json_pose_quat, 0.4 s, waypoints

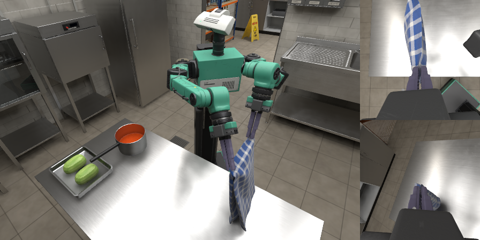R 731 -142 312, 70 5 -71, -44 -76 -48, 2. L 605 -24 317, 34 -24 -91, -65 -76 -4, 4. Camera 1131 -335 831, -79 8 -61, 13 99 -4
{"right": {"position": [0.731, -0.142, 0.312], "rotation": [0.153, -0.872, 0.312, -0.346], "gripper": 0.002}, "left": {"position": [0.605, -0.024, 0.317], "rotation": [0.054, 0.915, -0.343, 0.204], "gripper": 0.004}}

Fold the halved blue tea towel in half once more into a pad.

{"right": {"position": [0.695, -0.187, 0.271], "rotation": [0.089, -0.906, 0.328, -0.252], "gripper": 0.000}, "left": {"position": [0.567, -0.067, 0.275], "rotation": [0.057, 0.921, -0.349, 0.166], "gripper": 0.000}}
